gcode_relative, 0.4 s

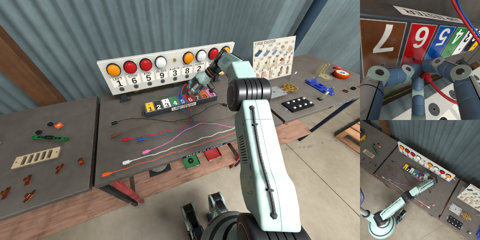R 651 -75 75, 15 63 -76, 17 74 65, 4, tips 0 -6 142, 11 4 144, -12 3 144. Base. Head -18 50. Camera 54 186 567, 61 -20 -76, -31 -95 0

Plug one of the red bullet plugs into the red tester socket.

G91 G1 X-0.3 Y0.1 Z-11.4 A0.0 B0.0 C0.0 S12.5
M100 (thumb) 0.0 -1.8 1.9
M100 (index) 0.9 0.3 1.0
M100 (middle) 0.0 0.2 1.0
